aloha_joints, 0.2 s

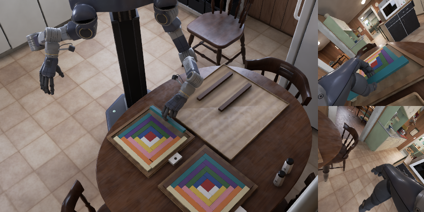R joints 100 75 -55 129 70 -102 43, 332 -401 264, 0 0 -100, 88 -48 0, 96, tips 15 -12 123, 21 106 124, 4 106 125, -13 107 122, -28 104 102. L joints 50 26 -53 92 67 -69 -53, 510 110 62, 19 -30 -93, -50 79 -36, 18, tips 15 -30 124, 24 -63 125, 6 -63 125, -10 -43 56, -22 -42 51. Torso joints 514. Base. Camera 1575 -97 1434, -64 10 -76, 21 98 -5
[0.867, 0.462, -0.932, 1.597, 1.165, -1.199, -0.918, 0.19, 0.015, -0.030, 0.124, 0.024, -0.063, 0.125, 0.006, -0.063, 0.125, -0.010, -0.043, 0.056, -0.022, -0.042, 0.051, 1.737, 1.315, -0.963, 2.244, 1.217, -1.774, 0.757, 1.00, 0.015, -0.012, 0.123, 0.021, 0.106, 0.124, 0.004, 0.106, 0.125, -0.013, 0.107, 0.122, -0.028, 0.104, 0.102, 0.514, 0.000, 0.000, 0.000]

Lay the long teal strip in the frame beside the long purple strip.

[0.861, 0.460, -0.933, 1.580, 1.182, -1.197, -0.944, 0.04, 0.017, -0.048, 0.118, 0.023, -0.055, 0.122, 0.006, -0.053, 0.121, -0.010, -0.043, 0.056, -0.022, -0.041, 0.052, 1.737, 1.315, -0.963, 2.244, 1.217, -1.774, 0.757, 1.00, 0.015, -0.012, 0.123, 0.021, 0.106, 0.124, 0.004, 0.106, 0.125, -0.013, 0.107, 0.122, -0.028, 0.104, 0.102, 0.514, 0.000, 0.000, 0.000]
